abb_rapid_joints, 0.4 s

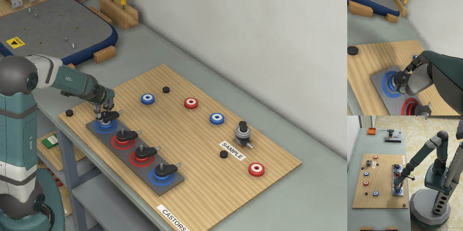R joints -51 8 128 7 4, 344 375 76, -3 3 -100, 68 73 0, 20, tips 15 22 124, 14 70 125, 7 45 63. Torso joints 478. Base. Camera 174 -992 1264, 22 72 -66, 96 -29 0
MoveAbsJ [-50.7,7.7,128.2,7.1,4.4], vmax, fine, tool0;
g_MoveTo 20.3;
Set_thumb [14.8,22.1,124.3];
Set_index [14.3,69.9,125.2];
Set_middle [6.6,44.8,62.6];
Set_torso [478.1];
Set_base [0.0,0.0,0.0];

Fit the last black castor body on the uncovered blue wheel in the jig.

MoveAbsJ [-50.7,9.7,129.0,4.2,4.4], vmax, fine, tool0;
g_MoveTo 19.6;
Set_thumb [14.8,20.0,124.3];
Set_index [14.3,72.0,125.2];
Set_middle [6.6,44.8,62.5];
Set_base [0.2,0.0,0.0];
